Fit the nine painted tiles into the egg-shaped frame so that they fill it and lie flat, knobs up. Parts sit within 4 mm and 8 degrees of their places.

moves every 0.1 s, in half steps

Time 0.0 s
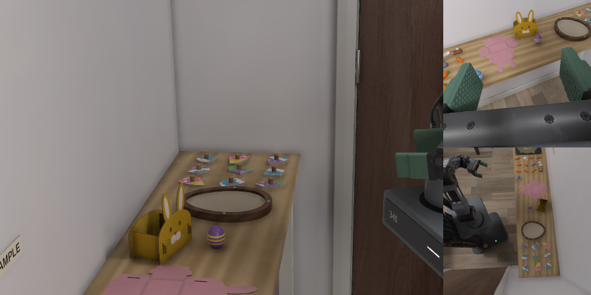C518 R567597531414514549549493587094e612537572

hold
B505500497
B518500489
B535499479
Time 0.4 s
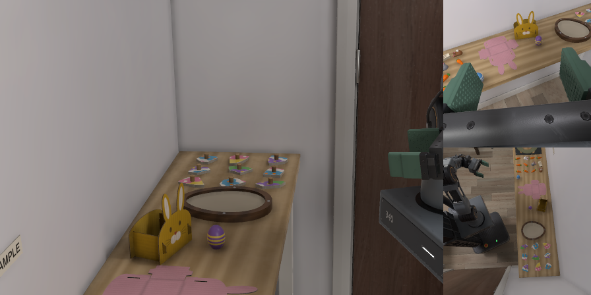C518 R561597531415513551550493586094e609537571

R492502500 B546499472
B549499471
B543499476
B529499483
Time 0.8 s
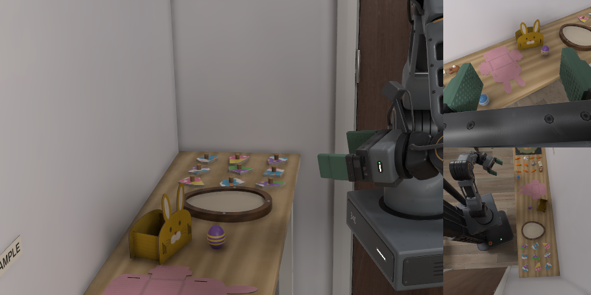C518 R536598533419514557557493582094e588537569

hold
R508498500
hold
hold
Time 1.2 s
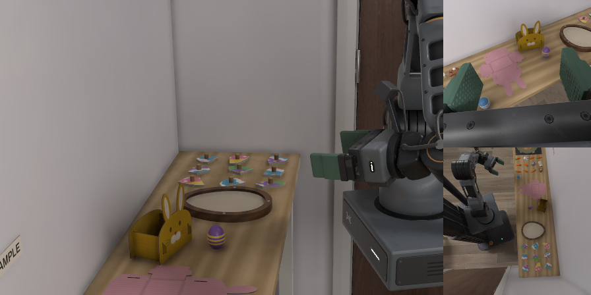C518 R535597533419514557557493582094e585537569

hold
hold
hold
R490506510499506496460
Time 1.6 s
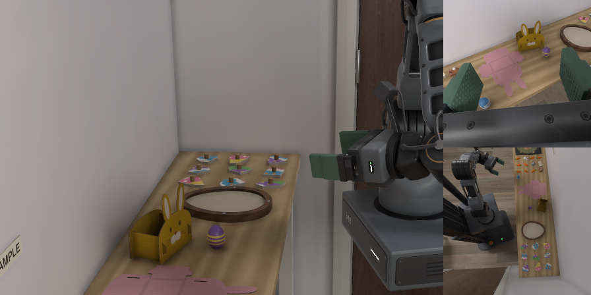C518 R535597533419514558557493582094e585537569

R477514525498512492460
R456526550497524486460
R440538572495536478460
R433544586495542475460
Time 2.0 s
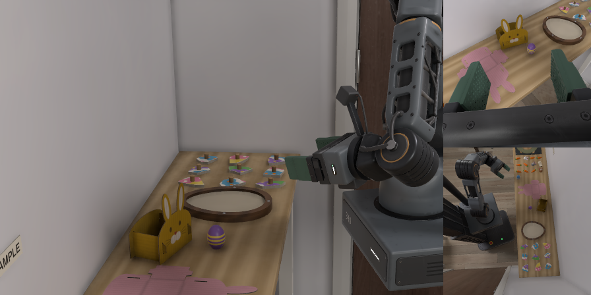C518 R525604544435524572571487569069e580538570

R436548594490546473460
R448548599486546474465
R456548601485546477500
R467546601483546479500
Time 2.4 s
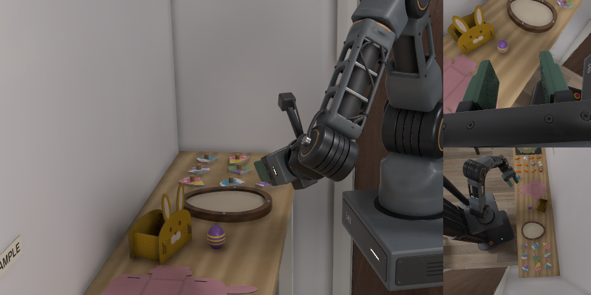C518 R515614565467540585587478544046e570538573

R472546600479548480500
R480546598475548481500
R488546595476546483500
R495546591475546487500
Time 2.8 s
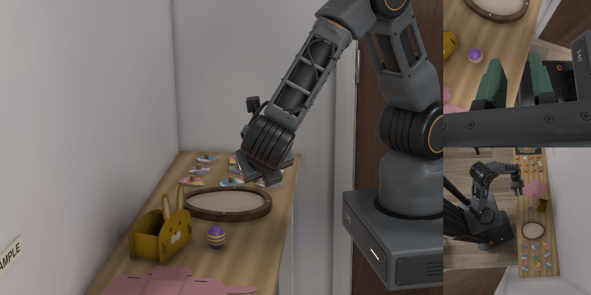C518 R512623585503557582594471517030e562539579

R501544588473548489500
R504542585470548494500
R507542580471548496500
R511540578469550500500
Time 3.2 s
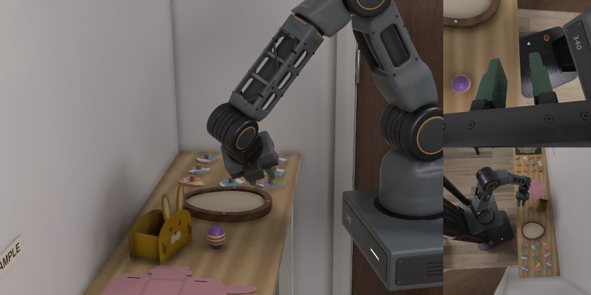C518 R513633603532572562594467490030e556539588

R512538573470550502500
R511536571471550506500
R511536569472550510500
R510534567472552514500
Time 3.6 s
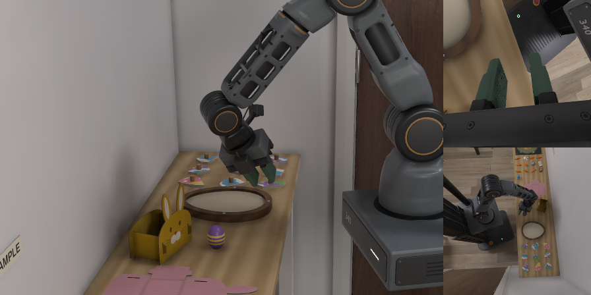C518 R515641617545584530587467463030e553539599

R510532567473554518500
R508530568476554522500
R506528568478554523500
R505526572481556527500
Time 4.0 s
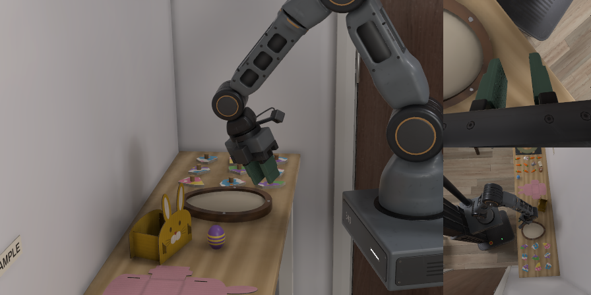C518 R517647631537593498571470436030e554540611

R504522577484556530500
R506520583489558533500
R504518587495560532500
R506518593499560533500
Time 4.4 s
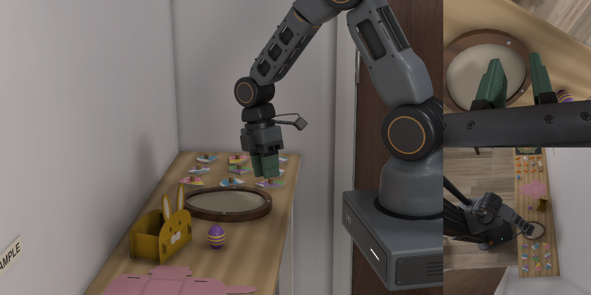C518 R518651649509598480544478413030e558541622

R509516598503560534500
R516514603509560533500
R518514604513560530500
R518520601516558527500
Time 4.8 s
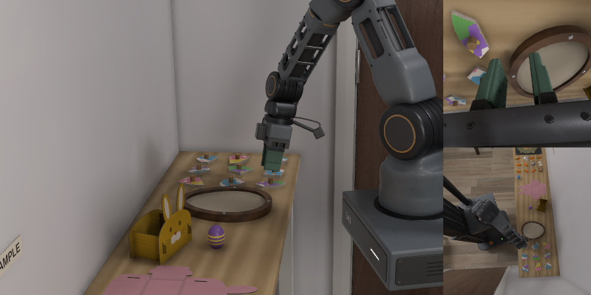C518 R521655670479597489506490401030e564542631

R513524591519552522500
R508528564516538515500
R500526537512522508500
R497516513
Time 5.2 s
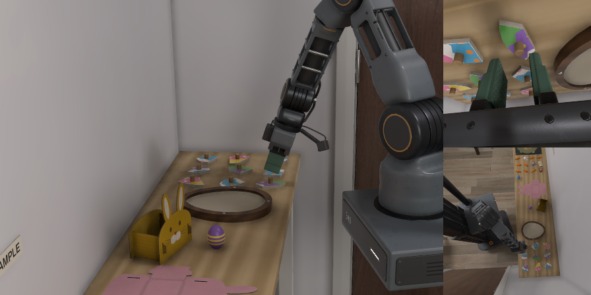C518 R522660682469595505482499402030e565544637

R497506503502502500500
hold
hold
hold
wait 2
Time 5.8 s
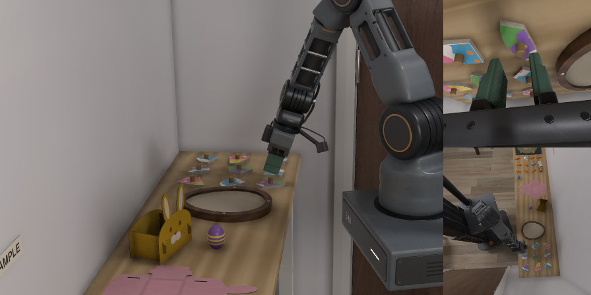C518 R522660682469595505482500402030e565545638

R500498498
hold
hold
hold
R495512497500500502500
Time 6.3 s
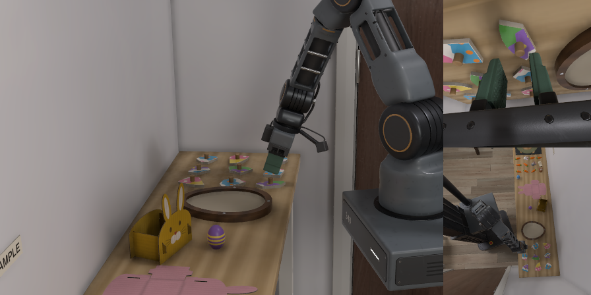C518 R522660682469595505482500402030e565545637

R492524493
R490530494
R489528498500500500470
R492520502
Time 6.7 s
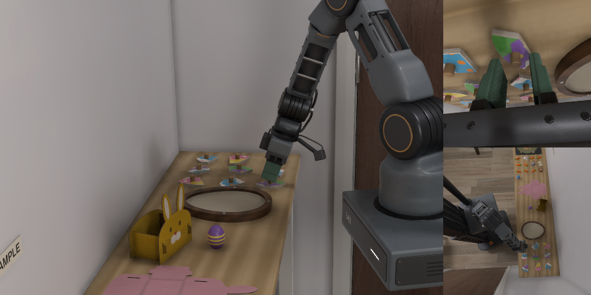C518 R520665681468595505482500402030e562547640

R496510501
hold
hold
R500500500
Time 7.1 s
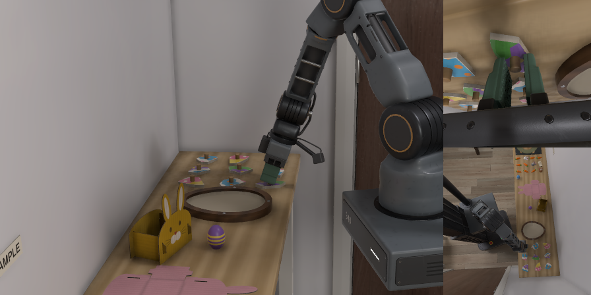C518 R520667681468595505482500402014e561548641

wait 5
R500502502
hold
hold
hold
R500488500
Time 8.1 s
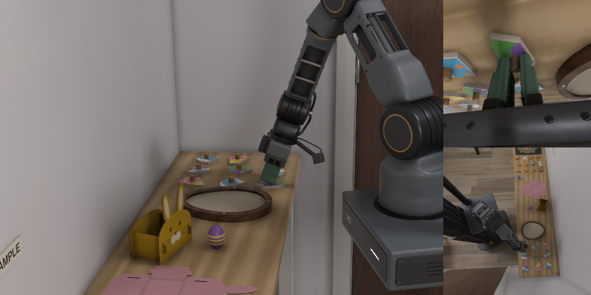C518 R520667681468595505482500402011e561548641

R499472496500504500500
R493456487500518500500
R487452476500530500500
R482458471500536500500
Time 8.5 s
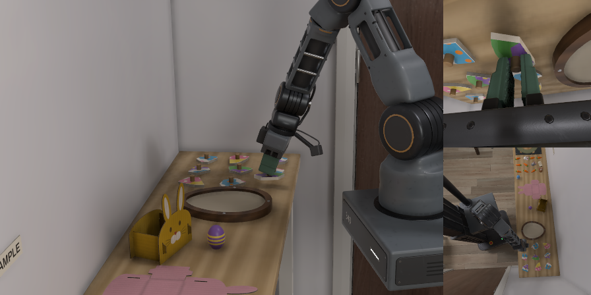C518 R519659679469595509471500404012e563544634

R481468469500538500500
R483478471498538500500
R484484473498536502500
R486490474498532502500
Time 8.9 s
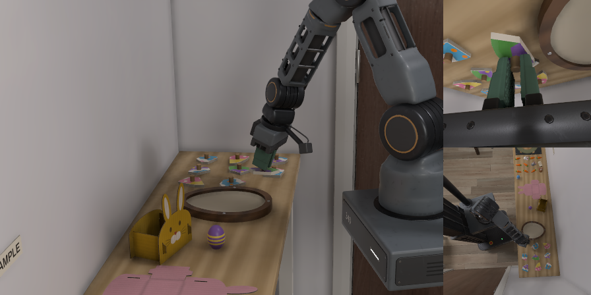C518 R515654673473595517447500415011e564540627

R487492476500530500500
R487494478500530500500
R487496478500530500500
R487498476498530500500
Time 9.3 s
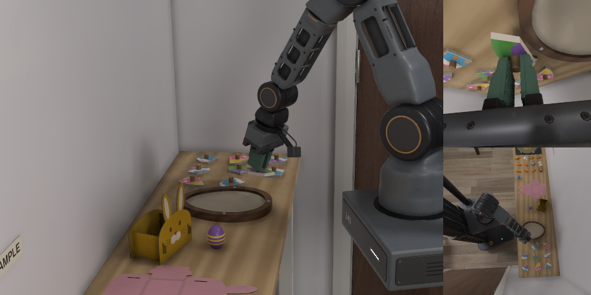C518 R513653668477595522430500428011e563539623

R487500476498530500500
R488504474500532500500
R488508474500532500500
R486516474498532500500
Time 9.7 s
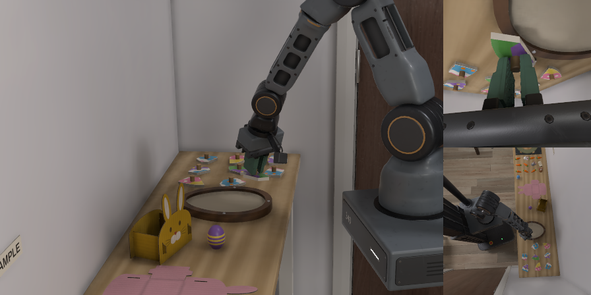C518 R510653663483595527416500445011e561539620

R487524476498532500500
R492528483500522500500
R496526491500510500500
R499516496
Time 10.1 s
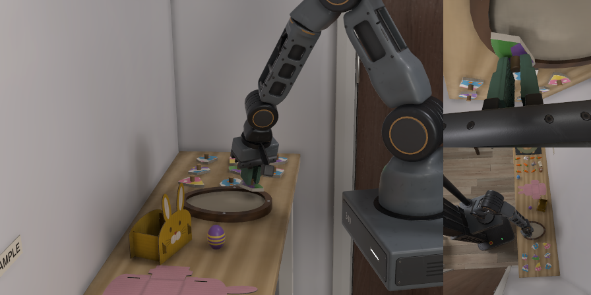C518 R508659659487595529409500459011e555541620

hold
R502500500
hold
hold
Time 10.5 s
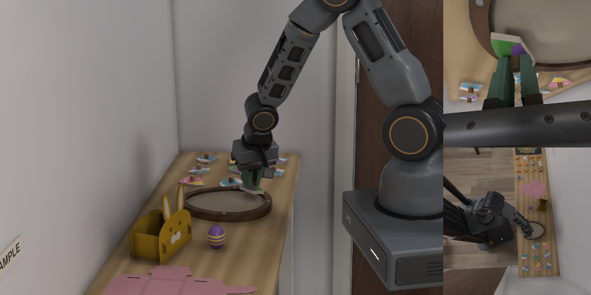C518 R508659659487595529409500459011e555542621

R500500500
R500504500500502500500
R500510502
R502514502500502500500
R502514502500502500500
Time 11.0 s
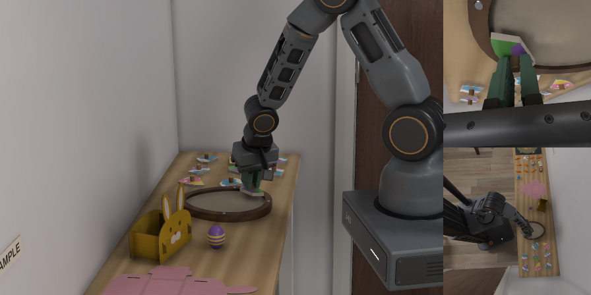C518 R508661660487595529408500460011e554543621

R502512500
R500512502
R502510502
R502506502
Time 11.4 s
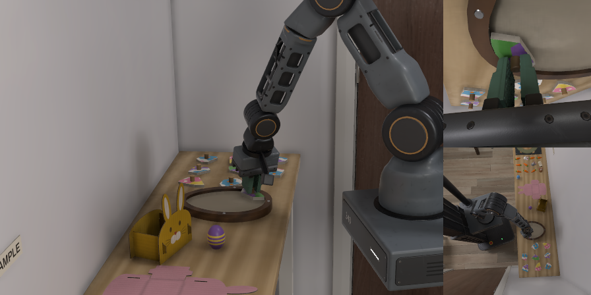C518 R509664660488595529408500460011e552544623

hold
hold
R500502502500500500511
hold
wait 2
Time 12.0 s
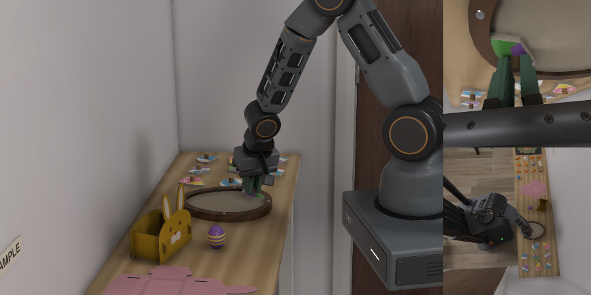C518 R509664660488595529408500460014e552544623

R500502500
hold
hold
R500500500
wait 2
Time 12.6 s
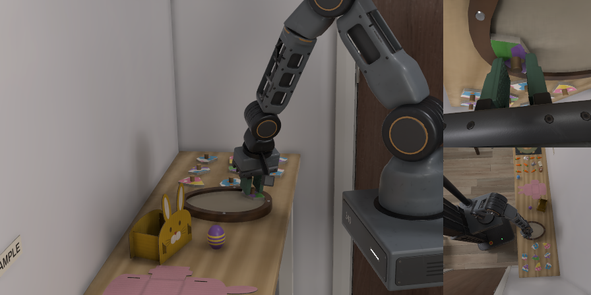C518 R509664660487595529408500460022e552544623

R502486500
R502472502500498500508
R501458512500490500500
R498456527500482500500
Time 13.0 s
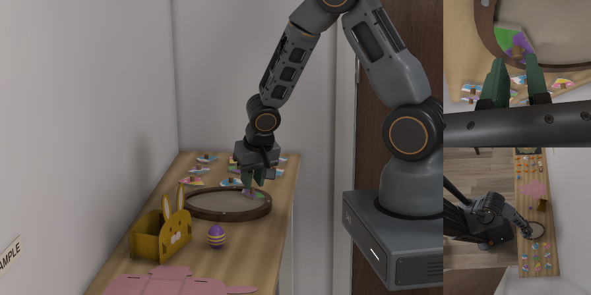C518 R509659661487595529409500458022e556542621

R497462542500474500500
R498472549502472500500
R495480554502470500500
R495484554500468500500
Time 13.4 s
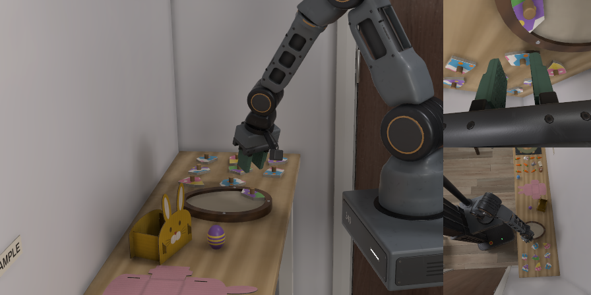C518 R508653670481595526419500441030e560540624

R496490556500468500500
R495492560502466500500
R493496563502464500500
R494500569500462500500
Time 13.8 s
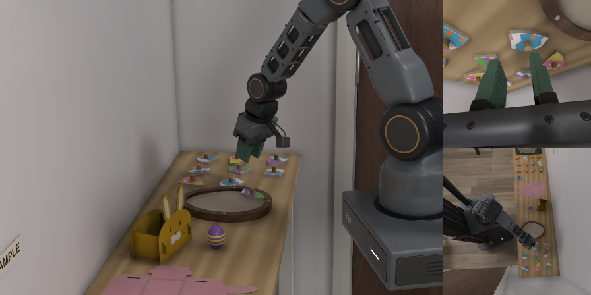C518 R507651682476595520435500424030e560543630

R493506579500456502500
R490512588500450502500
R489524592502448500500
R488534588502450500500
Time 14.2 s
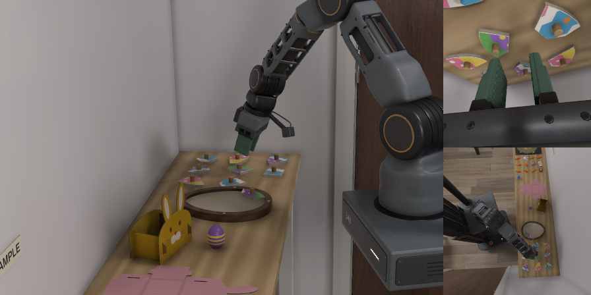C518 R505653700469595511464499407030e558551643

R489538562502464500500
R492532530500482502500
R495518507
hold
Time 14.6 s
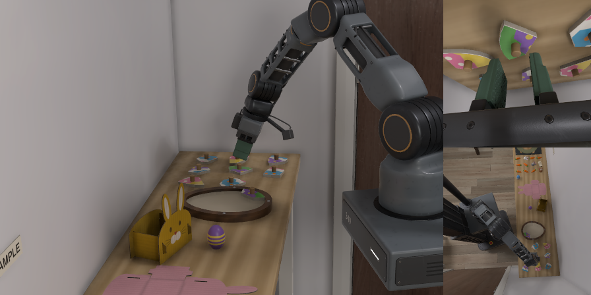C518 R504660709467594505480498402030e556560651

hold
hold
R496512501502500500500
R492526502
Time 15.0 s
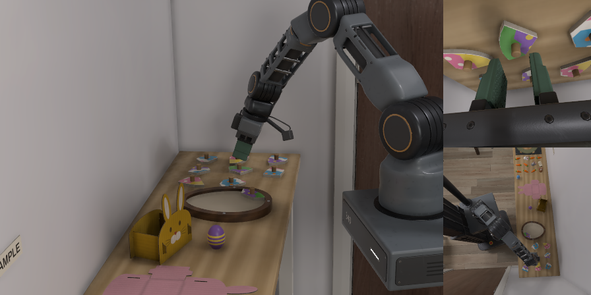C518 R503661709467594506480499402030e555560651

R490532502
R490528502502500500470
R492520502
R496510501500500500500
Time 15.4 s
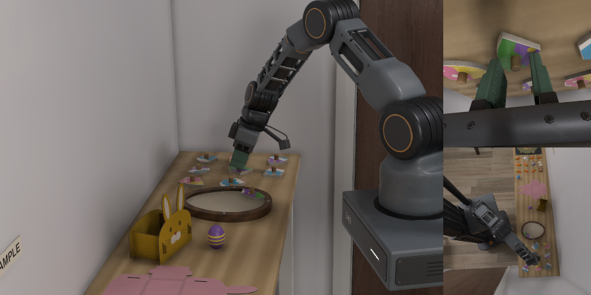C518 R501666709468594507480500402028e553564653

R498504500
hold
hold
hold
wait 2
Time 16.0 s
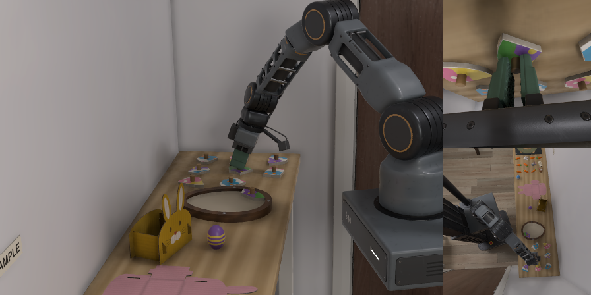C518 R501667709468594506480500402011e553564653

R502486498
R502468491500506500500
R503450469500524500500
R507444445500542500500
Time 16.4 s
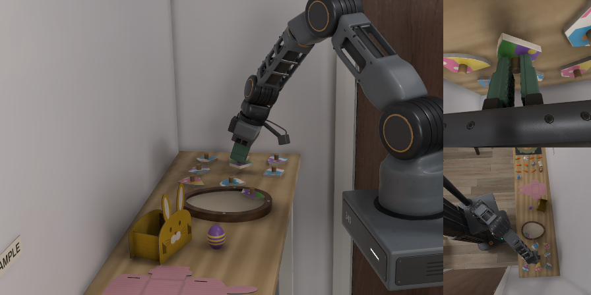C518 R502660705468594510469500405011e554559650

R508450431500552500500
R510466430500552500500
R509478437500548500500
R508484441498544500500
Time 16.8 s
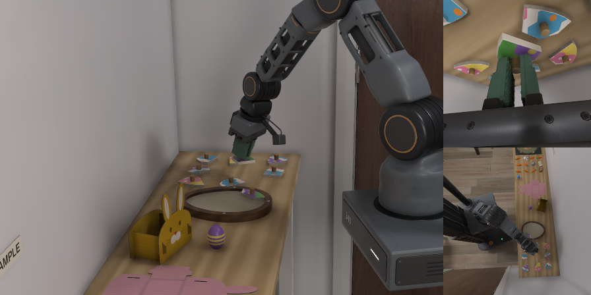C518 R504653691474594521438501422011e557548637

R507488445498542500500
R507492449498540500500
R507494449500540500500
R507496449500540500500
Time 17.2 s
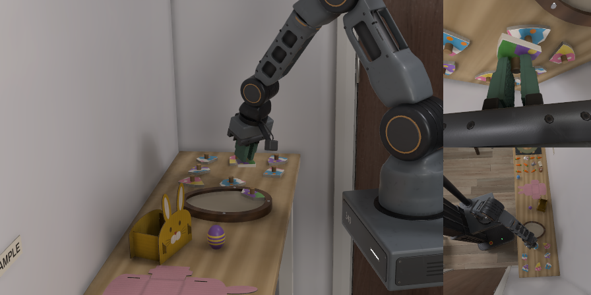C518 R505651680481594528418501442011e558543629

R507496445498540500500
R508498443498542500500
R509500439500546498500
R510502432500550500500
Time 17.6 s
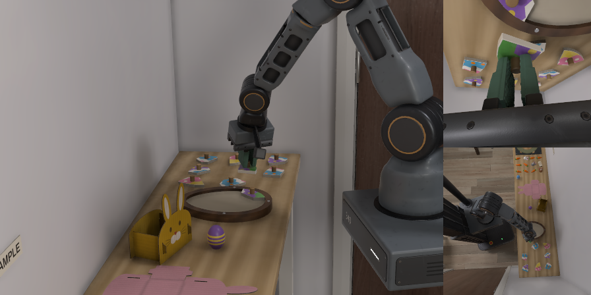C518 R507651668491594532405501470011e558541622

R510506424498556500500
R513512417498562500500
R512526415500562500500
R514538421500558500500
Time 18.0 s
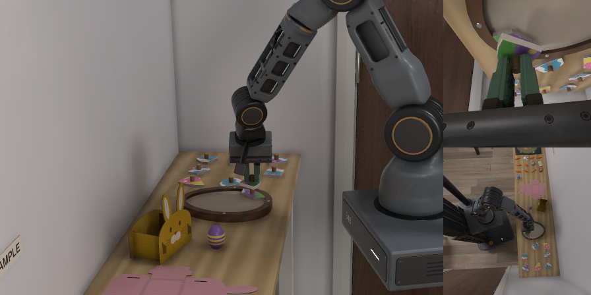C518 R510654651505594534401501512011e555540615

R509540447500540500500
R505536476498520500500
R501522494
hold
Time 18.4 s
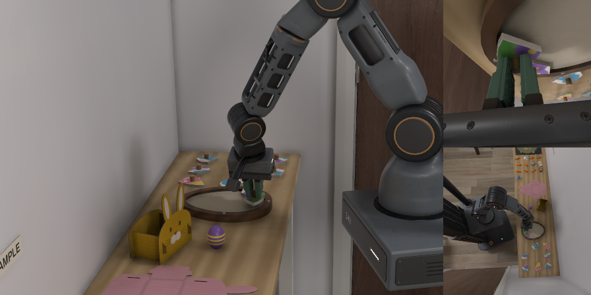C518 R511660646509594532403501526011e550543614

R500500500500500500500
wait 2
R500502500
R500504500
R498510500
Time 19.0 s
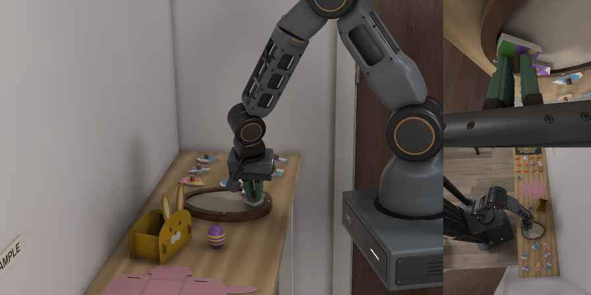C518 R511661646510594532403501526011e549543614

R500512500
R502512500
R502510502
R502508502
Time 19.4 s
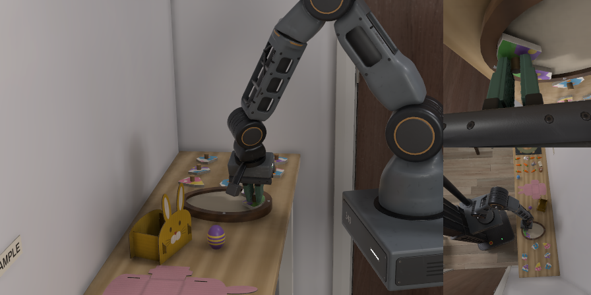C518 R511663646510594532403501526011e548544615

R502506502
hold
hold
R502502500500500500511
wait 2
